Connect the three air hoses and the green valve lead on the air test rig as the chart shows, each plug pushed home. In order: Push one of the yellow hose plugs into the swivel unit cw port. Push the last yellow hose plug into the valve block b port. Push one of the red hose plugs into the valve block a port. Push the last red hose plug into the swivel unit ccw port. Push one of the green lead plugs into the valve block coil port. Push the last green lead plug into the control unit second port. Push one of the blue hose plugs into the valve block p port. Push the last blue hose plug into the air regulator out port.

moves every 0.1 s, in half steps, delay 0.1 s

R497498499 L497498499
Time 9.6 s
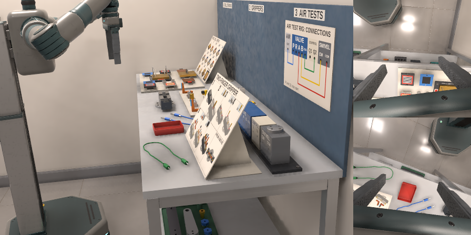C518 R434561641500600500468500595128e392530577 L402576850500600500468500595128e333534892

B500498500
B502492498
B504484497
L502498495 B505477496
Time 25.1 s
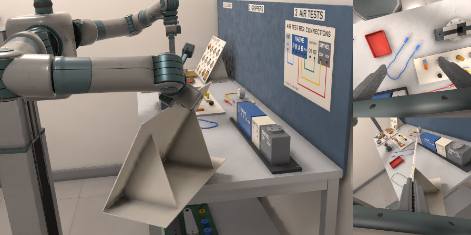C518 R499571507514549586576550459003e405531445 L494576698500600500500500600128e442535761

B494525427
B494526424
B493526422
B493526423
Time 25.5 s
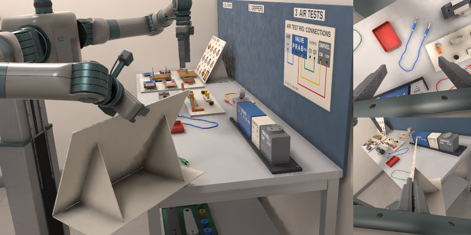C518 R468571490535549580564550442003e355531455 L509576677500600500524500597128e478535748

B494525426
B494524430
B495522437
B495519445
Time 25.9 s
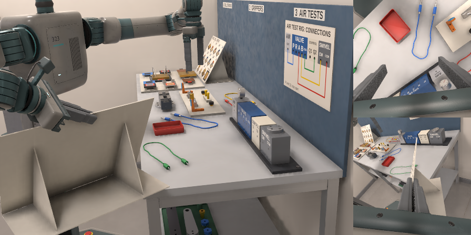C518 R440570483550549571551550430003e328531467 L517576658500600500543500590128e497535736

B496515454
B497512464
B498508475
B498504487
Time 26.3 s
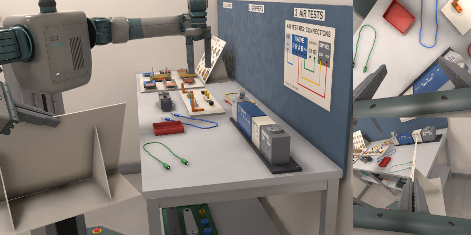C518 R420570481559549564541550423003e306531481 L521576643500600500555500583128e513535723

hold
hold
hold
hold
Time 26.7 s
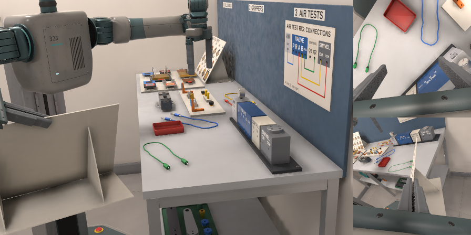C518 R416570481561549562539550423003e303531484 L521576640500600500557500582128e515535721

hold
L504506518501490502460e495492513
L513516536502480504460e488488526
L527528560503462507460e479492548
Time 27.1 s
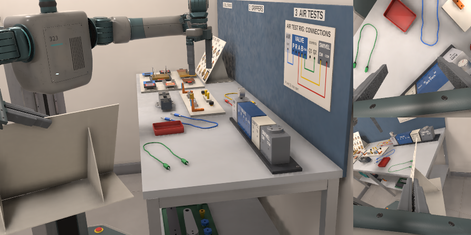C518 R416571481561549562539550423003e303531484 L521577641499600501555500584108e514534722

L536538580504450509460
L543548599503438512460
L547554606502432514479
L549556612503428516500
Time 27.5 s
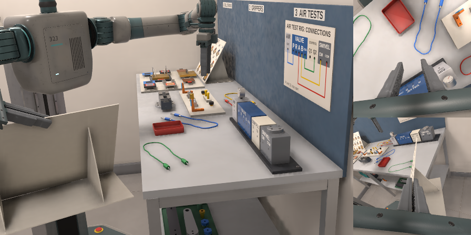C518 R416571481561549562539550423003e303532484 L527583654493600502529500596034e510534731

L549556612501426515500
L551556611501426515500
L551556611498428514500
L553556610498428514500
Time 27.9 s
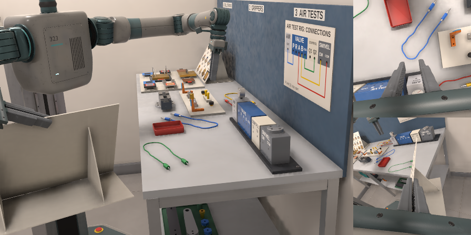C518 R416570481561549562539550423003e303532484 L537594674482598496482501598034e500537746

L552556608495426513500
L554556607495426513500
L554556607493426512500
L556556606492428511500
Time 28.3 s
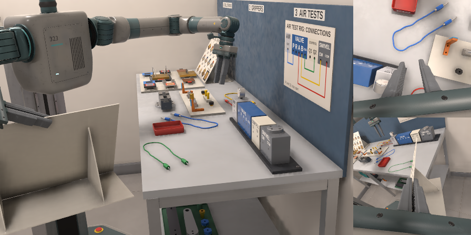C518 R416570481561549562539550423003e303532484 L545602689478597487448500585034e495537752

L556556606489428510500
L557556606488426508500
L560554606488426508500
L560554606487426506500
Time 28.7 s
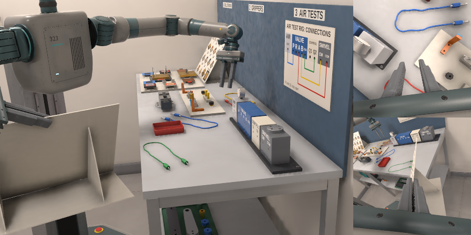C518 R416570481561549562539550423003e303532484 L554612706480594472418500557034e490537757

L562554606487426504500
L563556607486426502500
L563554607485428501500
L560552602487432500500
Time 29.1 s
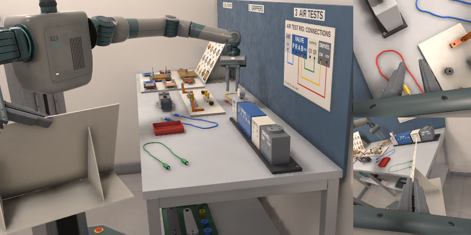C518 R416570481561549562539550423003e303532484 L565621723492590458402499518034e488538759

L555546591488438499500
L544538572492450497500
L531528551494464496500
L517514530496478497500
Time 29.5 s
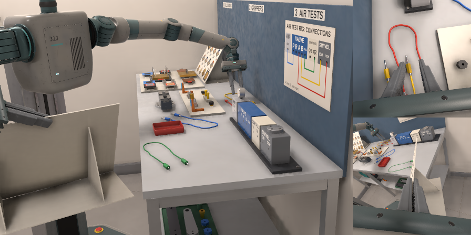C518 R416570481561549562539550423003e303532484 L573629738507587451401499485034e489542757

L507506514
hold
hold
hold
hold
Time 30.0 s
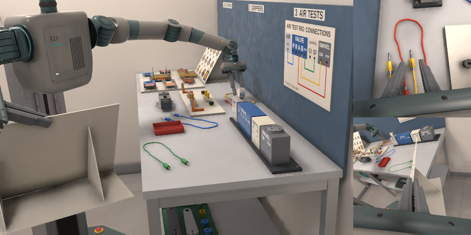C518 R416570481561549562539550423003e303532484 L575630740511586451402500478034e489544757

hold
L497496499
L496494500
hold
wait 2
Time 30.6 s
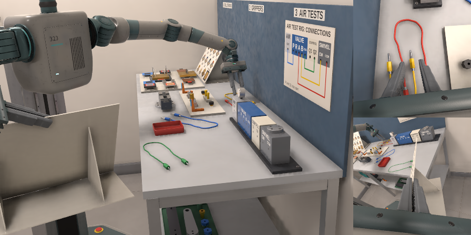C518 R416570481561549562539550423003e303532484 L575630740511586451402500478034e489543757

hold
Re505486497 L502514490e513502485
L505532482
L506548480
L504556485502500499500
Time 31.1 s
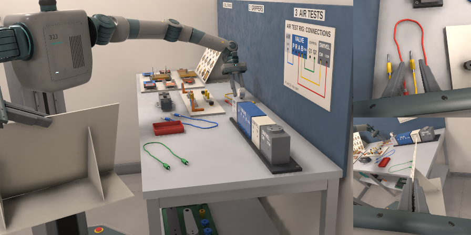C518 R416570481561549562539550423003e303530484 L576633739511586451402500478034e490543756

L501552493
L498542496
L498526501
hold
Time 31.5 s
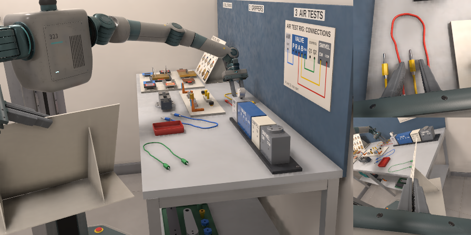C518 R416570481561549562539550423003e303530484 L576641737511587451402500478034e492548753

hold
L498500501
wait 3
L498498501500500500466
hold
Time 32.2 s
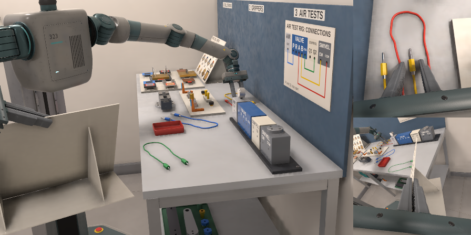C518 R416570481561549562539550423003e303530484 L576643737511587452402500478034e493549752

hold
hold
L497494499
L497478499
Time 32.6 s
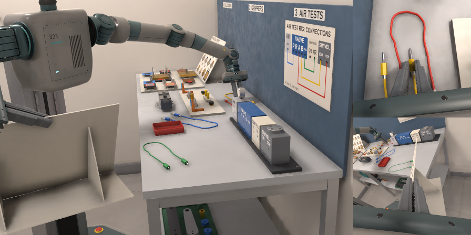C518 R416570481561549562539550423003e303530484 L576643737511587452402500478015e493549752

L497456499
L498422496500502500500
L499396489498504501500
L499374485498506501500
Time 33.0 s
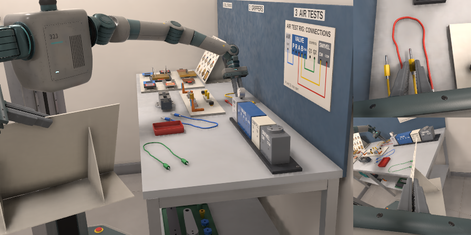C518 R416570481561549562539550423003e303530484 L576635737511587452402500478015e491546754

L499362480498508501500
L499356479500508500500
L500354478500508500500
L500354478498506501500
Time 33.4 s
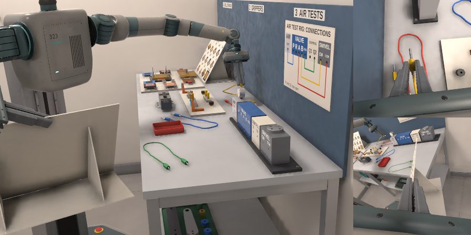C518 R416570481561549562539550423003e303530484 L577613733509587451402500482015e488537759

L500354478498506501500
L499356474
L498358468497502499500
L494362456497496499500
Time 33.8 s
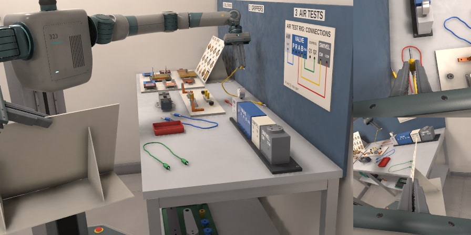C518 R416570481561549562539550423003e303530484 L577589729507587451401500485015e487533760

L492364446495490498500
L489370432493482499500
L487376422490478498500
L485386409490472498500
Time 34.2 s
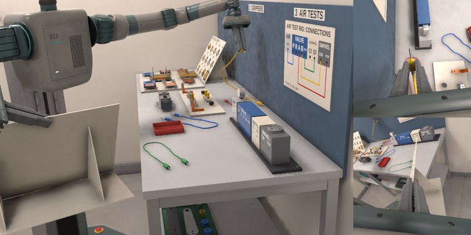C518 R416570481561549562539550423003e303530484 L576568720511585449402500478015e486530761

L484394401489466496500
L481398396489462496500
L479402392487460495500
L479410388487460495500
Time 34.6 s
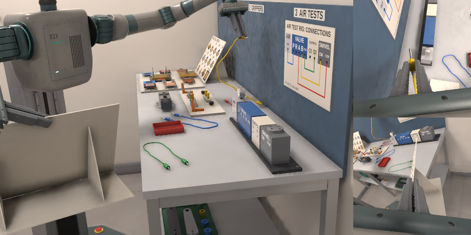C518 R416570481561549562539550423003e303530484 L574550704523583448408500460015e484528762

L478420384488458494500
L476434376491456495500
L474450373494456496500e536498465
L470470368495456498500e548496452
